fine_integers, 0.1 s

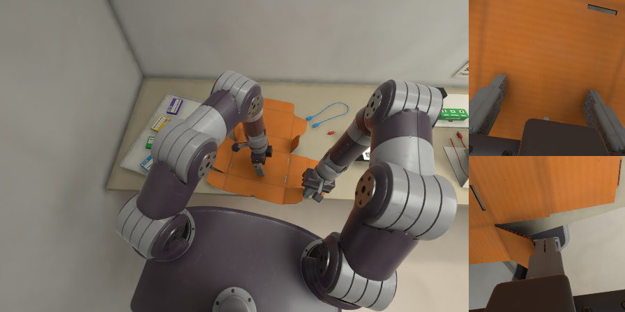R 326 -191 48, -14 11 -98, -4 -99 -10, 0. L 432 -14 18, 0 -24 -97, -100 1 0, 94. Base. Camera 4 13 827, 47 10 -88, 22 -98 0
32630,-19108,4758,-30261,531,2227,0,43237,-1419,1771,20753,-21067,2544,9381,0,0,0

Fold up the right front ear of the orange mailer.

32682,-18191,5707,-29441,624,2196,500,43255,-1411,1122,20794,-21003,2543,9400,-10,-19,-3
